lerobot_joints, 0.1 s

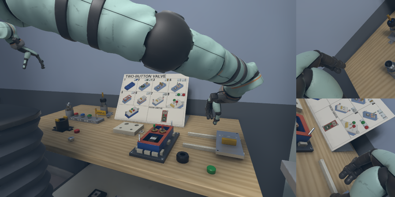R joints 24 66 -23 46 138 -66 -58, 467 -570 120, 13 9 -99, 85 51 16, 26, tips 13 20 104, 18 59 105, 3 59 105. L joints 30 92 -22 121 93 -77 66, 429 360 328, 0 0 -100, -100 0 0, 81, tips 13 10 103, 18 -89 104, 3 -90 105. Torso joints 400. Base. Camera -129 -592 321, 89 41 -21, 41 -91 -3
{"right_j1.pos": 24.1, "right_j2.pos": 65.8, "right_j3.pos": -23.4, "right_j4.pos": 46.2, "right_j5.pos": 138.4, "right_j6.pos": -66.4, "right_j7.pos": -57.8, "right_grip.pos": 32, "right_thumb_x.pos": 12.7, "right_thumb_y.pos": 20.0, "right_thumb_z.pos": 104.1, "right_index_x.pos": 17.6, "right_index_y.pos": 58.6, "right_index_z.pos": 105.1, "right_middle_x.pos": 3.4, "right_middle_y.pos": 58.8, "right_middle_z.pos": 105.1, "left_j1.pos": 30.2, "left_j2.pos": 91.8, "left_j3.pos": -22.1, "left_j4.pos": 121.5, "left_j5.pos": 93.1, "left_j6.pos": -77.1, "left_j7.pos": 66.2, "left_grip.pos": 100, "left_thumb_x.pos": 12.7, "left_thumb_y.pos": 10.3, "left_thumb_z.pos": 103.3, "left_index_x.pos": 17.8, "left_index_y.pos": -89.0, "left_index_z.pos": 104.3, "left_middle_x.pos": 3.5, "left_middle_y.pos": -89.5, "left_middle_z.pos": 105.3, "t1.pos": 399.8, "forward.pos": 0.0, "left.pos": 0.0, "turn_left.pos": 0.0}

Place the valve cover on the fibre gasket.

{"right_j1.pos": 21.4, "right_j2.pos": 67.2, "right_j3.pos": -23.1, "right_j4.pos": 48.8, "right_j5.pos": 135.2, "right_j6.pos": -57.1, "right_j7.pos": -53.7, "right_grip.pos": 32, "right_thumb_x.pos": 12.8, "right_thumb_y.pos": 19.6, "right_thumb_z.pos": 104.1, "right_index_x.pos": 17.6, "right_index_y.pos": 58.7, "right_index_z.pos": 105.0, "right_middle_x.pos": 3.4, "right_middle_y.pos": 59.0, "right_middle_z.pos": 105.1, "left_j1.pos": 30.2, "left_j2.pos": 91.8, "left_j3.pos": -22.1, "left_j4.pos": 121.5, "left_j5.pos": 93.1, "left_j6.pos": -77.1, "left_j7.pos": 66.3, "left_grip.pos": 100, "left_thumb_x.pos": 12.7, "left_thumb_y.pos": 10.3, "left_thumb_z.pos": 103.3, "left_index_x.pos": 17.8, "left_index_y.pos": -89.0, "left_index_z.pos": 104.3, "left_middle_x.pos": 3.5, "left_middle_y.pos": -89.5, "left_middle_z.pos": 105.3, "t1.pos": 399.8, "forward.pos": 0.0, "left.pos": 0.2, "turn_left.pos": 0.0}
